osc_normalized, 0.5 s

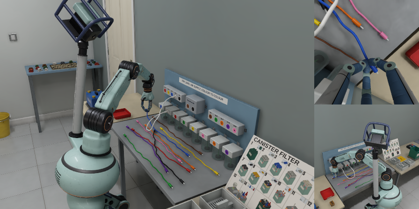R 461 403 87, -1 1 -100, -13 99 1, 0, tips 0 -2 147, 9 6 146, -7 3 148. Base. Camera -397 -1257 871, 46 81 -37, 87 -49 0

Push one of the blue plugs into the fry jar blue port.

[-0.016, -0.055, 0.068, -0.010, 0.010, -0.580, 0.63, 0.000, 0.000, 0.000, 0.000, 0.000, 0.000, 0.000, 0.000, 0.000, 0.000, 0.000, 0.000]
